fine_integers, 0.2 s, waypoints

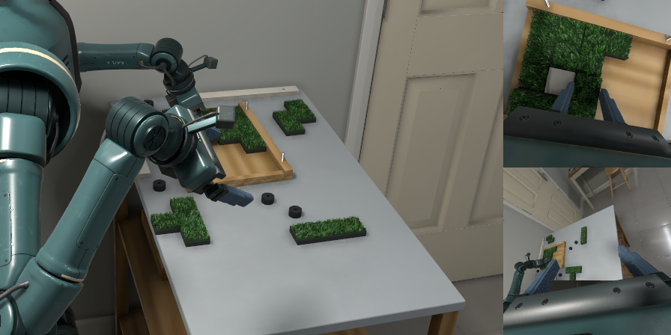R 332 -337 368, 70 40 -59, 18 -90 -40, 110. L 478 324 50, 43 2 -90, 3 -100 0, 47. Base. Camera 22 -1311 1001, 29 80 -53, 95 -29 7
33207,-33690,36768,-24626,-1,-10790,11000,47814,32351,4965,-30543,-449,-6872,4744,0,0,0

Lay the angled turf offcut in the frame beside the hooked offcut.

33207,-33694,36767,-24626,-1,-10790,11000,47789,32666,4665,-30538,-456,-6880,3744,-3,11,-1
